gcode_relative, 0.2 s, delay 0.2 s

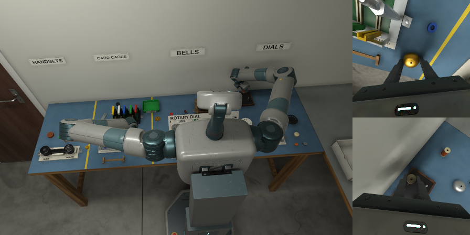R 733 -391 77, 25 -44 -87, -87 -50 0, 29. L 320 375 16, -17 -9 -98, 50 -87 -1, 57. Base. Camera -429 167 1421, 58 -2 -81, -7 -100 -2

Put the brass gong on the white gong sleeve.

T1 G91 G1 X-0.1 Y0.2 Z-17.0 A0.0 B0.0 C0.0 S0.0
T2 G91 G1 X0.0 Y0.0 Z0.0 A0.0 B0.0 C0.0 S46.7
